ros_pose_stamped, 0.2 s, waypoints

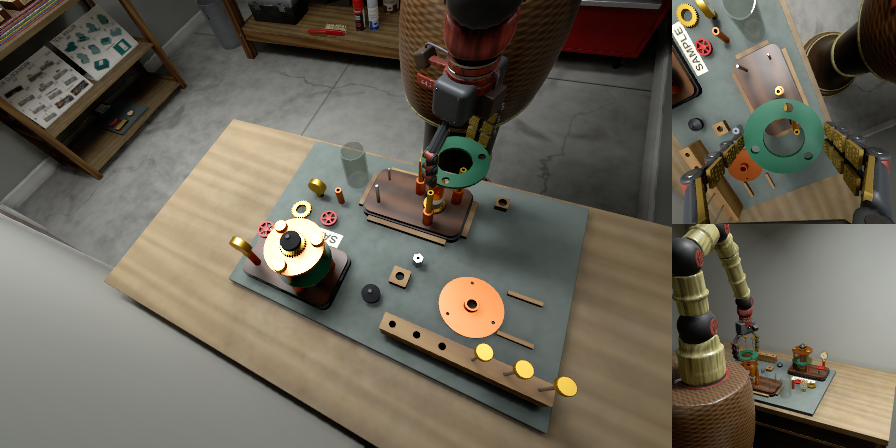R 402 226 198, -1 1 -100, -100 2 1, 115. Base. Camera 753 421 668, -22 -47 -85, -72 67 -19
pose: {position: {x: 0.4016, y: 0.2256, z: 0.1981}, orientation: {x: -0.700, y: 0.715, z: 0.005, w: 0.000}}
gripper: {position: 0.1146}
base: {forward: 0.0000, left: 0.0000, turn_left: 0.000}

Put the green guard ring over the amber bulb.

pose: {position: {x: 0.4135, y: 0.2065, z: 0.1824}, orientation: {x: -0.708, y: 0.706, z: 0.001, w: -0.001}}
gripper: {position: 0.1086}
base: {forward: 0.0000, left: -0.0001, turn_left: 0.000}
